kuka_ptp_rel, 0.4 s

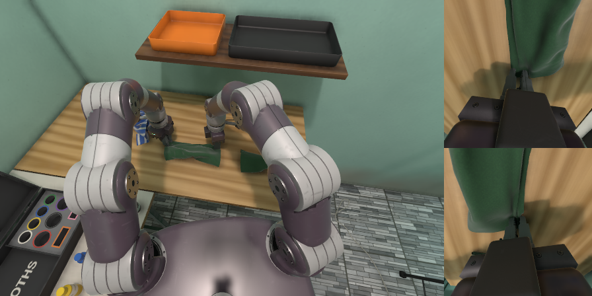R joints -20 34 35 70 1 41 -77, 489 -31 774, 0 1 -100, 99 11 1, 10. L joints -1 43 19 77 1 41 -117, 527 181 774, -1 -1 -100, -89 46 0, 13. Torso joints 596. Base. Head -6 56. Camera 13 -7 1460, 55 -6 -83, -10 -100 0

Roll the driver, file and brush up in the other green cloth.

R: PTP_REL {A1 -0.12, A2 -0.27, A3 0.20, A4 0.28, A5 -0.34, A6 -0.37, A7 0.39}
R: GRIP(8.3)
L: PTP_REL {A1 -0.25, A2 -0.06, A3 0.05, A4 0.09, A5 -0.69, A6 -0.01, A7 0.76}
L: GRIP(8.0)
